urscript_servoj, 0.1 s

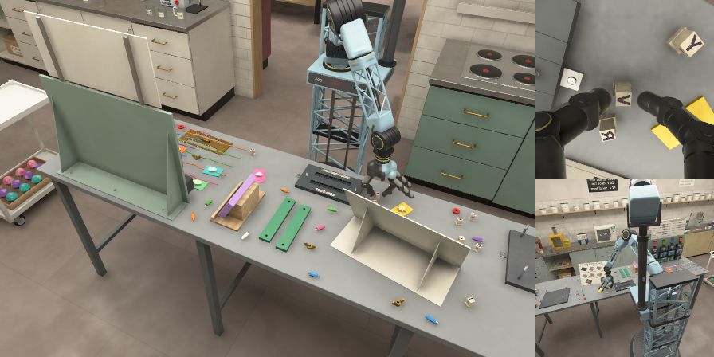R joints -15 51 27 108 -35 28 -46, 556 391 42, -4 7 -100, -36 93 8, 26, tips 0 -26 176, 30 125 157, 0 24 178, -30 125 157. Torso joints 633. Base. Camera 1829 562 1192, -66 -36 -66, -47 88 -1
servoj([-0.2691, 0.8929, 0.4657, 1.8854, -0.6120, 0.4901, -0.8109])
rq_move(211)
set_thumb([0.000, -0.026, 0.176])
set_index([0.030, 0.125, 0.157])
set_middle([0.000, 0.024, 0.178])
set_ring([-0.030, 0.125, 0.157])
set_torso([0.633])
set_base([0.000, 0.000, 0.0000])

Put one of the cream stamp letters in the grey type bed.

servoj([-0.2782, 0.9028, 0.4541, 1.8852, -0.6198, 0.4755, -0.8040])
set_middle([0.000, 0.023, 0.178])
